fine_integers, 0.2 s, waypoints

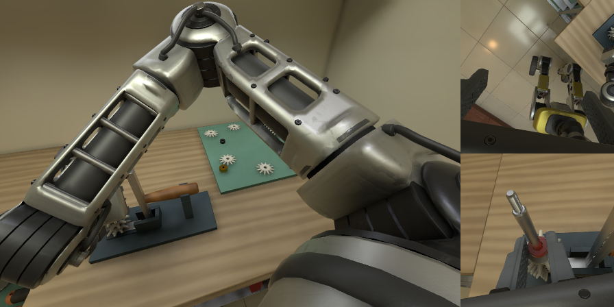R 448 -52 974, 75 -25 -62, -32 -95 0, 22. L 366 233 1300, 0 0 -100, 0 -100 0, 110. Base. Head -46 37. Camera 101 -62 1271, 56 -57 -60, -72 -70 0
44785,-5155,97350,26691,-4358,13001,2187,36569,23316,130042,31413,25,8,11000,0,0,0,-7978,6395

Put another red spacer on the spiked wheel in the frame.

44729,-5166,96948,26767,-4166,13047,1618,36532,23331,130062,31413,25,8,11000,-66,-5,3,-7973,6393
